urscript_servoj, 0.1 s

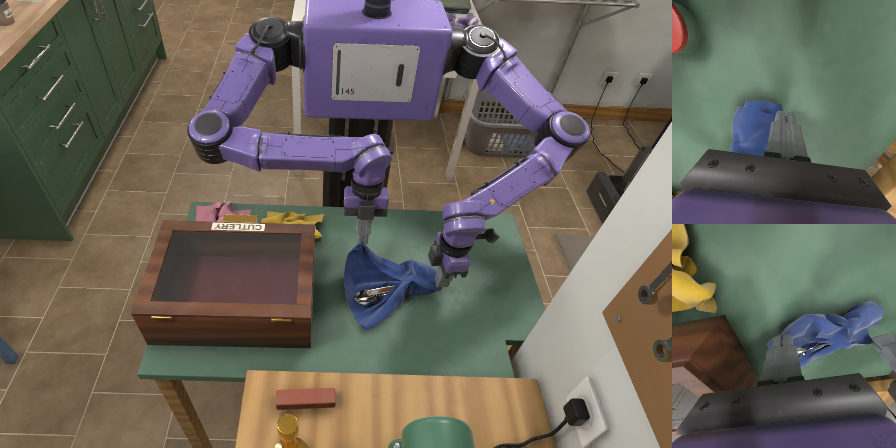R joints 72 27 93 114 -83 -111 122, 426 -20 105, 22 0 -98, 0 100 0, 2. L joints 69 42 96 96 -76 -101 2, 506 167 50, 0 0 -100, 99 11 0, 2. Torso joints 833. Base. Camera 1150 -117 931, -68 3 -73, 0 100 4
servoj([1.2633, 0.4721, 1.6241, 1.9859, -1.4485, -1.9308, 2.1274]) # right
rq_move(250) # right
servoj([1.1967, 0.7341, 1.6780, 1.6778, -1.3184, -1.7553, 0.0294]) # left
rq_move(251) # left
set_torso([0.833])
set_base([0.000, 0.000, 0.0000])

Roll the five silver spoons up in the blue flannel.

servoj([1.2677, 0.4746, 1.6250, 1.9897, -1.4418, -1.9335, 2.1294]) # right
rq_move(255) # right
servoj([1.2112, 0.7486, 1.6756, 1.7078, -1.3142, -1.7629, 0.0486]) # left
rq_move(248) # left
set_base([0.000, 0.000, 0.0006])
